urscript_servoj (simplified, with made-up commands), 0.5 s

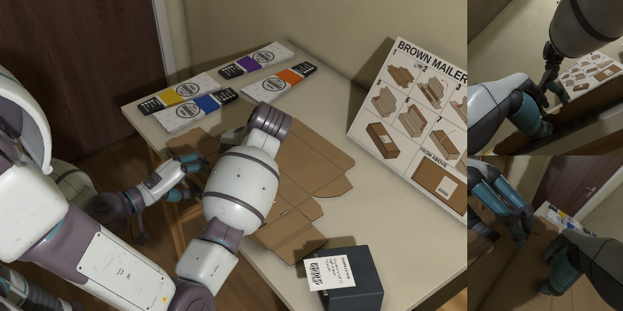R joints 30 13 -24 98 51 -88 -53, 579 -7 825, 0 0 -100, 10 100 0, 50, tips 19 23 153, 30 93 155, 6 93 154. L joints 15 31 -67 116 -77 -69 93, 472 -1 857, 81 -1 -58, -58 -1 -81, 34, tips 19 -27 154, 30 -82 155, 6 -82 155. Torso joints 549. Base. Camera 26 -799 1762, 42 61 -67, 79 -61 -7
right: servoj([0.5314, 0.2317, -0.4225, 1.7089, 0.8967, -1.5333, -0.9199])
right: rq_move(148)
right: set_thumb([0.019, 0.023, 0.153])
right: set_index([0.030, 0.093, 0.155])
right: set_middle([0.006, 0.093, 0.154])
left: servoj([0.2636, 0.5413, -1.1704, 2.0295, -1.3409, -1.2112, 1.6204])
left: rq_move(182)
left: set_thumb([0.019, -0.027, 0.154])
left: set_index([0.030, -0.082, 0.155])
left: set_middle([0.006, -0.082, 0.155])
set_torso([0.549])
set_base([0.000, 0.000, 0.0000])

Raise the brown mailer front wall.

right: servoj([0.5195, 0.2320, -0.4135, 1.6908, 0.9129, -1.5093, -0.9509])
right: rq_move(147)
right: set_thumb([0.022, 0.022, 0.153])
right: set_index([0.030, 0.094, 0.154])
left: servoj([0.3399, 0.5222, -1.0887, 2.0956, -0.9617, -1.1935, 1.3917])
left: rq_move(235)
left: set_thumb([0.024, -0.051, 0.149])
set_torso([0.548])
set_base([0.000, 0.000, -0.0001])
